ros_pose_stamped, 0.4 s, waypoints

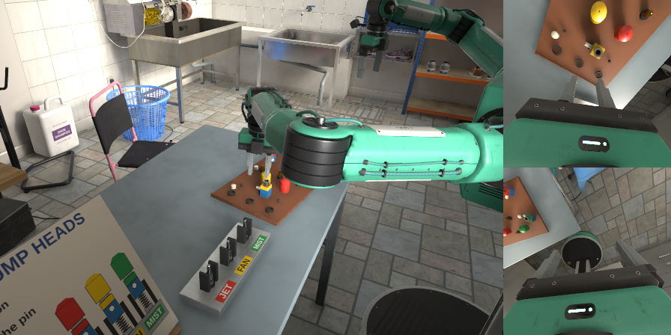R 549 -171 317, 0 0 -100, 0 -100 0, 110. L 585 364 121, 0 0 -100, -88 -47 0, 38. Camera 30 1045 642, 56 -66 -50, -75 -66 3
right_pose: {position: {x: 0.5490, y: -0.1710, z: 0.3168}, orientation: {x: 1.000, y: 0.000, z: -0.001, w: 0.001}}
right_gripper: {position: 0.1100}
left_pose: {position: {x: 0.5849, y: 0.3643, z: 0.1213}, orientation: {x: 0.858, y: -0.514, z: 0.001, w: 0.001}}
left_gripper: {position: 0.0378}

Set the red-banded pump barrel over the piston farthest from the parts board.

right_pose: {position: {x: 0.5489, y: -0.1717, z: 0.3170}, orientation: {x: 1.000, y: 0.000, z: -0.001, w: 0.000}}
left_pose: {position: {x: 0.6569, y: 0.2372, z: 0.1229}, orientation: {x: 0.899, y: -0.439, z: 0.002, w: 0.001}}
